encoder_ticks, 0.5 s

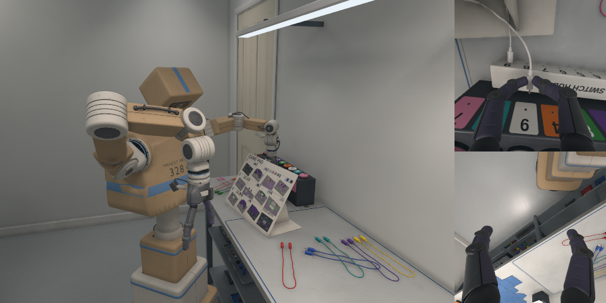R joints 144 42 -130 118 -72 33 68, 340 -320 269, 0 0 -100, 0 100 0, 126, tips 0 -74 146, 0 74 147. L joints 111 85 -116 85 -82 2 51, 286 602 104, 2 1 -100, -77 63 -1, 4, tips 0 10 144, 0 -10 145. Torso joints 513. Base. Camera 722 -996 699, -39 89 -25, 91 40 0
3691,2526,571,3392,1224,2421,2817,126,0,-74,146,0,74,147,3310,3010,724,3017,1113,2068,2628,4,0,10,144,0,-10,145,513,0,0,2048

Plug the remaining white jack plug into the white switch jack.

3692,2526,572,3395,1225,2420,2820,126,0,-74,146,0,74,147,3277,2918,704,2839,1135,2133,2466,0,0,-21,123,0,34,109,513,0,0,2048
